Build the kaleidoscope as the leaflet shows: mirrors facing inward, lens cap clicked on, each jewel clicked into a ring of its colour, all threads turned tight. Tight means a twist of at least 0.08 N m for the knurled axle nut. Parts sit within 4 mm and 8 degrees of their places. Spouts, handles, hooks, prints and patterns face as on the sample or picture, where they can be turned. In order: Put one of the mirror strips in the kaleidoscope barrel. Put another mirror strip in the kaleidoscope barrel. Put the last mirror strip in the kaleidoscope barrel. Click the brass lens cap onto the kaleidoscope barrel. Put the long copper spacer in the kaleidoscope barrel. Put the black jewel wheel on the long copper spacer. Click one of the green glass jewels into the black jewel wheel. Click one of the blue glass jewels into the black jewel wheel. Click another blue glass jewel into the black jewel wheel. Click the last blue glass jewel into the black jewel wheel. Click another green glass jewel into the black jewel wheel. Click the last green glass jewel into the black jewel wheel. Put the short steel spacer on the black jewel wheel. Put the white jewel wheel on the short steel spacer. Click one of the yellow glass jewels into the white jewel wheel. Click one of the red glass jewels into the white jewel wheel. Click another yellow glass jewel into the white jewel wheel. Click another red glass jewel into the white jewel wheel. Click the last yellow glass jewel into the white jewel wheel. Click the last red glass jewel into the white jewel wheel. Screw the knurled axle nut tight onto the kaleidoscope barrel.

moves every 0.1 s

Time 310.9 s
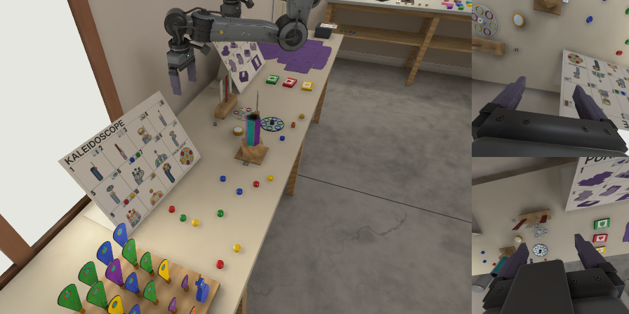C542 R490617571500600500539500592094e573582600 L449629482500600500461500408094e538585491

hold
R500500505500501500500
R499500512500503500500
R499500523501506501500
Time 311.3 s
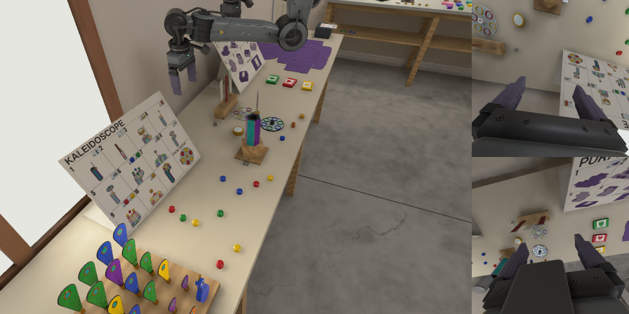C542 R490617574500600500542500591094e574582600 L449629482500600500461500408094e538585491

R499500533501509502500
R499500542501511502500
R499499546502512502500
R499497547502512502500
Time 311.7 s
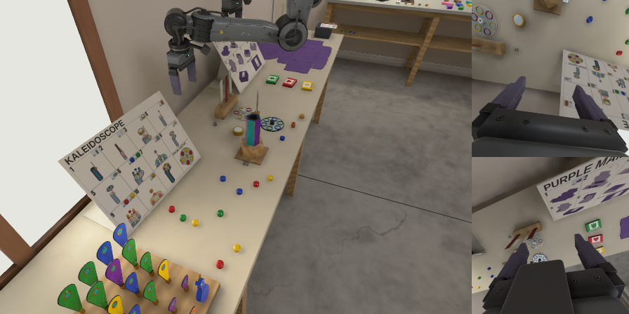C542 R489616593497600503557500582094e577583607 L449629482500600500461500408094e538585491

R500496547502512502500
R502495548503512503500
R503493548503512503500
R504492547503512503500
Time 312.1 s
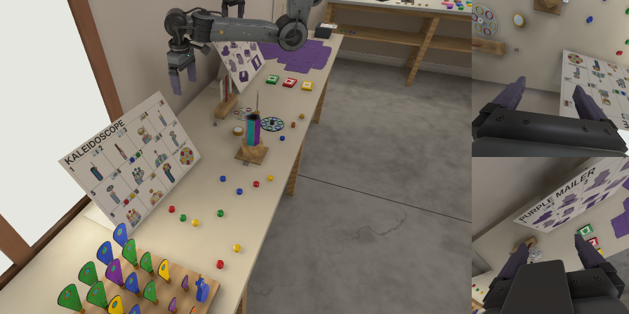C542 R491614614494600507571500570094e580584615 L449629482500600500461500408094e538585491

R504491546503512504500
R505490545503511504500
R505490542503510503500
R504492534503508502500
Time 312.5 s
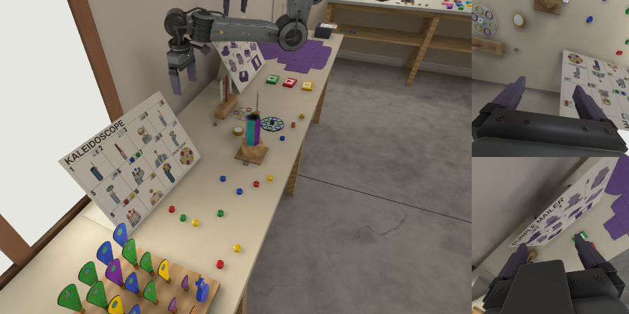C542 R493610632490599512580501559094e584583622 L449629482500600500461500408094e538585491

R503494524502506502500
R502497513501503501500
R501499505501501500500
hold
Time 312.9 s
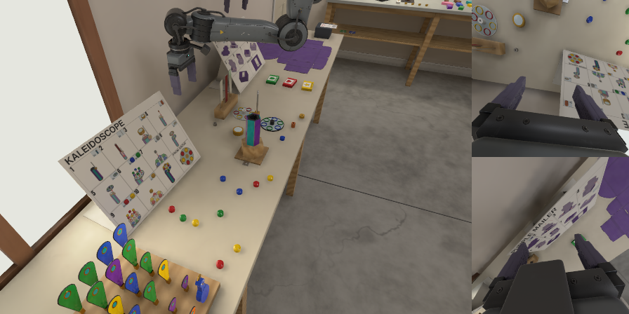C542 R494608639489598515584501555094e585583625 L449629482500600500461500408094e538585491

hold
hold
L499500501
L495498504500502501500
L489495510499504503500
